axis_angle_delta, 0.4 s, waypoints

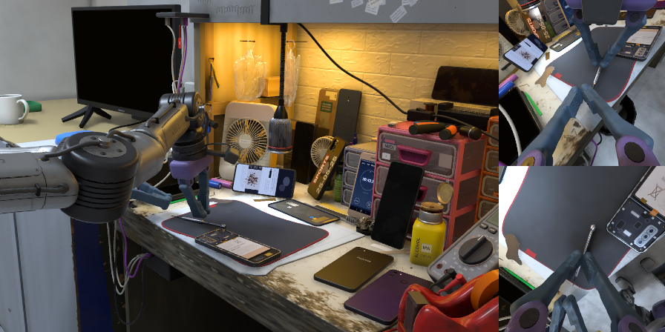R 676 -79 33, 20 0 -98, -89 -41 -19, 0. L 643 7 36, 71 -56 -43, -62 -79 0, 0. Camera 111 -882 386, 63 73 -26, 76 -65 2

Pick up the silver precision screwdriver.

right position: 0.8 -1.7 -1.3; rotation: 0.22 0.96 -0.15 7.3
left position: 0.0 0.0 0.0
